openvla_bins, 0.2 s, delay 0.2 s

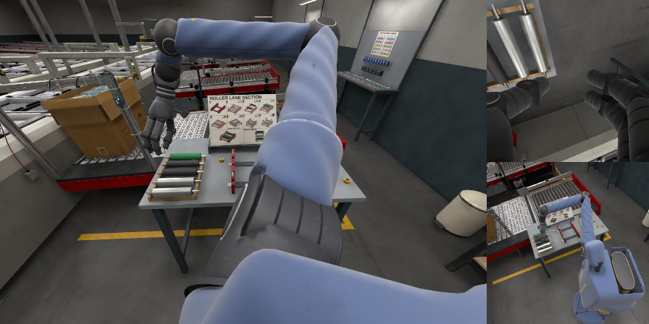R -306 -58 659, -25 91 34, -15 31 -94, 47, tips 0 -35 177, 15 34 178, -15 34 178. Base. Head -74 37. Camera 653, 0 -80 -60

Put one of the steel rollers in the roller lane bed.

130 126 131 136 129 122 78 128 128 128 128 128 128 128 128 128 128 128 128 128 128
